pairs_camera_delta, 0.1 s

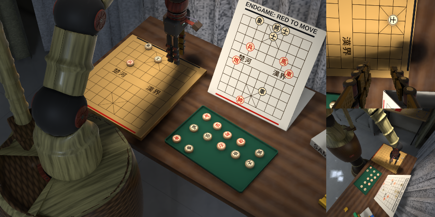R 51 -193 1925, 3 66 75, 53 -65 55, 40. Base. Camera 1449, -3 -66 -75

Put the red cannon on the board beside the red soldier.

position x=+37 y=+39 z=-38 rotation rx=-0.6 ry=+0.1 rz=+0.0 | base forward=+0 left=+0 turn_left=+0.0
